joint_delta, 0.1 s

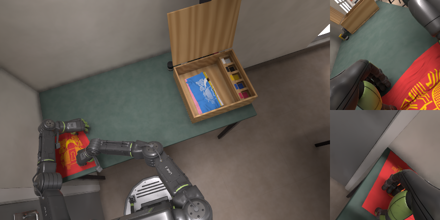R joints 59 -13 -87 54 79 -47 -35, 402 242 15, 2 1 -100, -8 100 1, 42, tips 15 18 124, 21 75 125, 4 75 125, -13 76 122, -27 78 109. L joints 59 23 -50 28 92 -79 -97, 577 247 14, 0 -1 -100, -5 100 -1, 38, tips 13 -3 124, 21 -55 125, 4 -55 125, -12 -56 122, -27 -59 109. Torso joints 469. Base. Camera 173 -168 1194, 32 -6 -95, -28 -96 -3

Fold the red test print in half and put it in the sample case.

R499500500498501501497499t500501500i500500500m500500500r500500500l500500500 L500499500496499501497498t500499500i500501500m500500500r500499500l500500500 B500500500
